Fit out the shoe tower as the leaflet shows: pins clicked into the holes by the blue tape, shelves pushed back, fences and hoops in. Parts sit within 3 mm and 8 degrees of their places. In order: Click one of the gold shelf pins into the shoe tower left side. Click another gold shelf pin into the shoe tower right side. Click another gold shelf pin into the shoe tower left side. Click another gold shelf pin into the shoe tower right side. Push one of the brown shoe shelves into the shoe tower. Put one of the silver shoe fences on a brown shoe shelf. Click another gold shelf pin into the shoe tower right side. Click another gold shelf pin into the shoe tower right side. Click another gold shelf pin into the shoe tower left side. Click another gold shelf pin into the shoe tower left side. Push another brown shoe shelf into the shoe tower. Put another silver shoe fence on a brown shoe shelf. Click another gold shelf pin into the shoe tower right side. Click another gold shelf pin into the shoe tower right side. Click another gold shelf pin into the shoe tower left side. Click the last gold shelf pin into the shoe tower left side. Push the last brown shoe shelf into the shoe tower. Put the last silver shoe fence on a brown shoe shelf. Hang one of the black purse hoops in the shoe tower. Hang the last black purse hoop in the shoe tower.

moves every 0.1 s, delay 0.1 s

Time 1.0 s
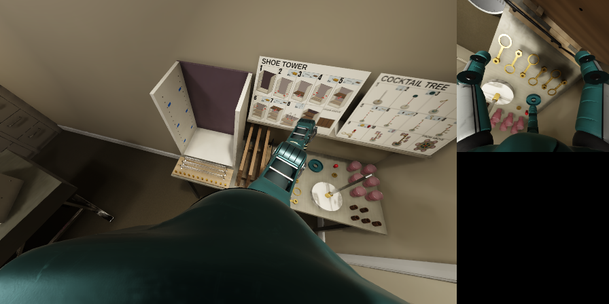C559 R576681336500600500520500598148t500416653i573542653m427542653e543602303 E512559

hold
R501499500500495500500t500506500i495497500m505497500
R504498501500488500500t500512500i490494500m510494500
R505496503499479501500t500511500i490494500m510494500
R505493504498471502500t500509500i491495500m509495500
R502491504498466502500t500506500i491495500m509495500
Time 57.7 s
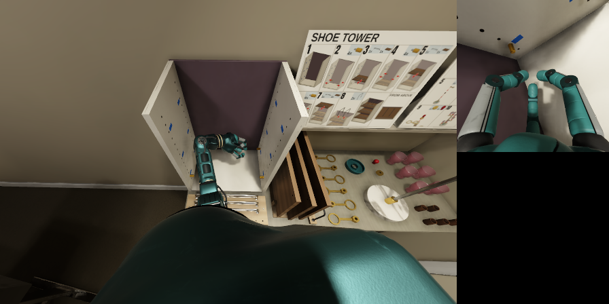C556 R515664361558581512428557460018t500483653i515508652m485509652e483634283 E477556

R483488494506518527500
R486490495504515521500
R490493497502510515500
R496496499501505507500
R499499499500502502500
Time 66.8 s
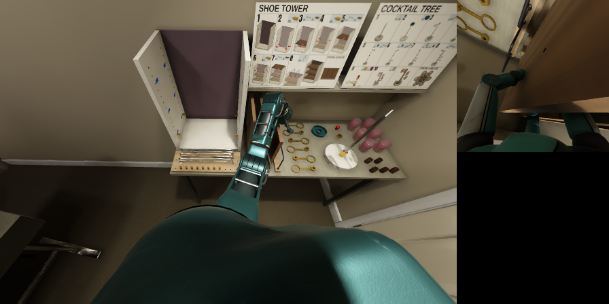C556 R553641392494588547400494499007t500477653i505503651m494503647e517610306 E477556

R499477498i467478464m525483477
R499471492i467478465m525483477
R500475484i467477465m525483477
R500481477i468477465m525483477
R499489471i468477465m525483477
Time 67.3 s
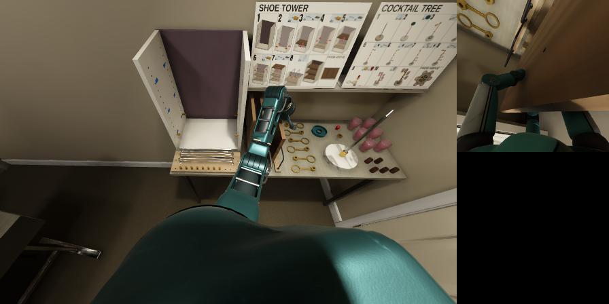C556 R553632389494588547400494499007t500477653i505503651m494503648e517610306 E477556

R499493468t500539474i468477465m524483477
R499495466i469477465m524482477
R499494466t500538476i465480462m528484472
R499492466
R499488467
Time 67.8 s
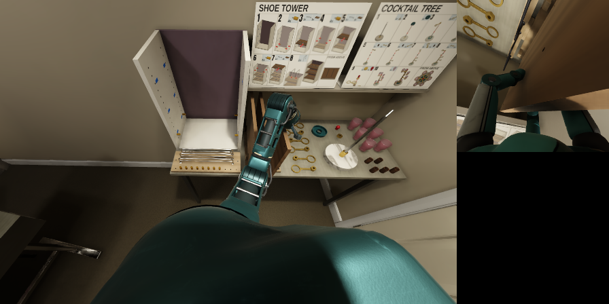C556 R552629373494588547400494499006t500477653i505503651m494503647e518619298 E477556

R500483470
R501479472
R501479475
R502481478501500501500
R510485482502499505500
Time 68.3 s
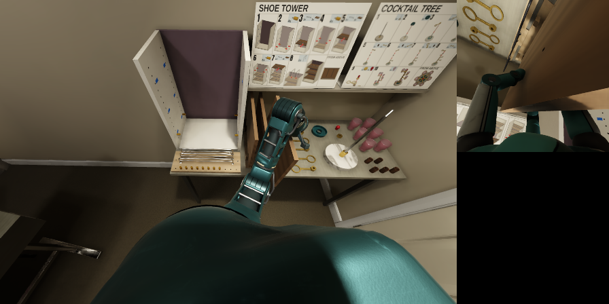C556 R552622357494588547400493499006t500477653i505503651m494503647e520622294 E477556

R521490484504499511500
R531493485506500517500
R537495483506502522500
R537496482506504524500
R535497483506506525500
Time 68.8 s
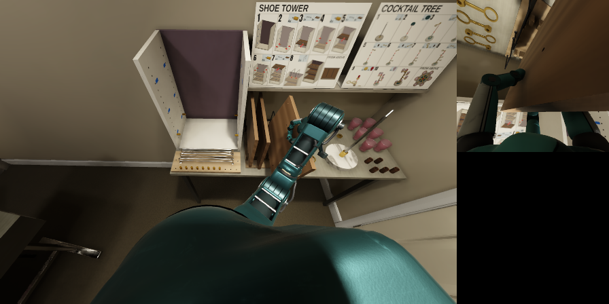C556 R564618349473580554405469498006t500477653i505503651m494503647e535618287 E477556

R532496483506508526500
R530495483505509526500
R528494483505510525500
R526493482505511525500
R524493481506511525500
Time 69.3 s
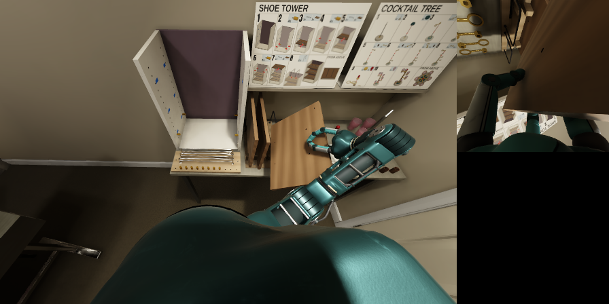C556 R581616341449555566430429505006t500477653i505503651m494503647e552611276 E477556

R521492480507511525500
R518491480509511525500
R514490478511511524500
R507491477512510524500
R498492477513510524500
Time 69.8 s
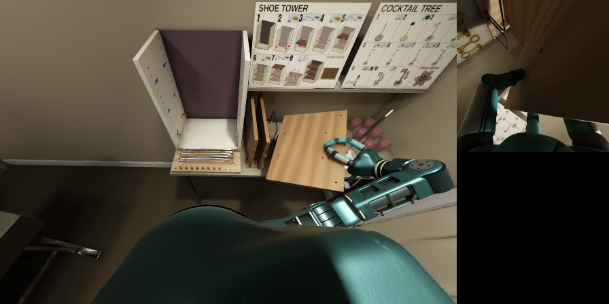C556 R592612331448521583469405504006t500477653i504503651m494503647e559609264 E477556

R484494478514509523500
R468496478515508522500
R454499479515506519500
R443501481513503514500
R437503485510499511500
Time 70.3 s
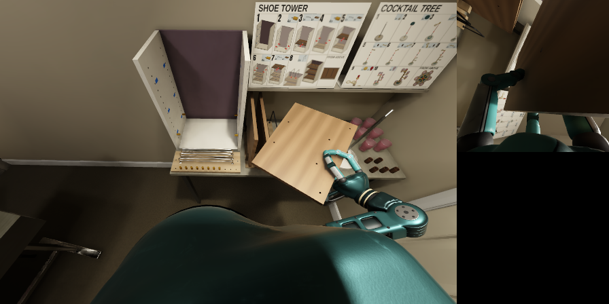C556 R581610320462482591506402483006t500477653i504502651m494503647e544627252 E477556

R436505489508496508500
R436506492506494505500
R436506495505492503500
R436506499504490501500
R437506502503489500500
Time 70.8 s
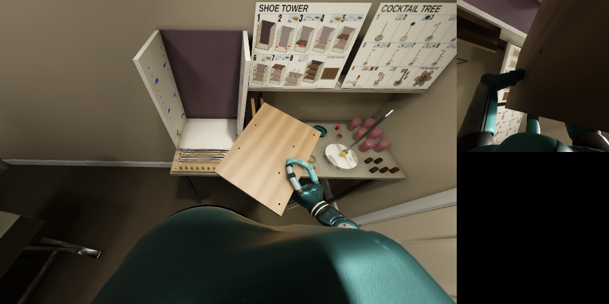C556 R548613314460469586518405474006t500477653i504502651m494503647e516642246 E477556

R437507507501490498500
R438508512499493497500
R440509518497497496500
R442510523496500495500
R445511526495503493500
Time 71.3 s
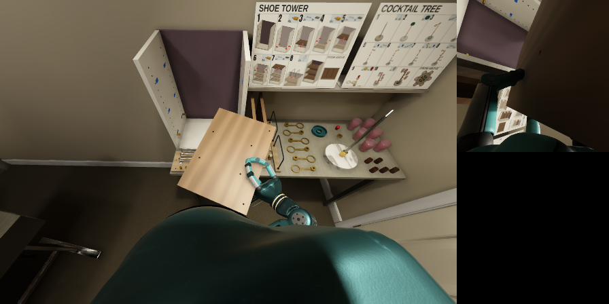C556 R514618319447474581516403479006t500477653i504502651m494503647e494646242 E477556

R450512528494506492500
R456512526494509493500
R463511522495510494500
R469511518495511495500
R474510515494511496500
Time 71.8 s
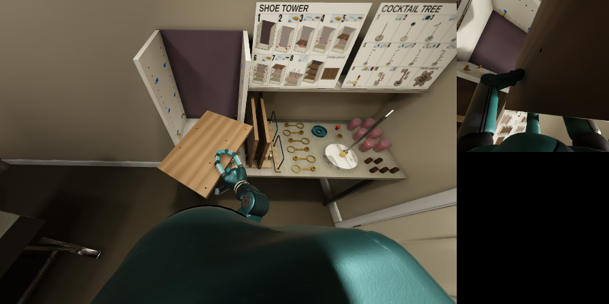C556 R488626333455492589499400491006t500476653i504502651m494503647e486645229 E477556

R478509511495512497500
R480508508496513498500
R482507503496514500500
R484506499497515501500
R486506495498515501500
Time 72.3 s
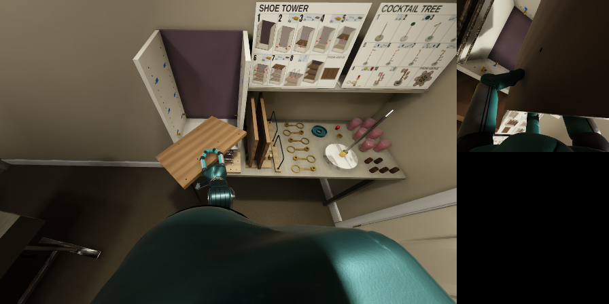C556 R477633338478507597492400505006t500476653i504502651m494503647e494645226 E477556

R487506491500515502500
R488506488502515503500
R490506485503516503500
R492506481505517503500
R492506479507517503500
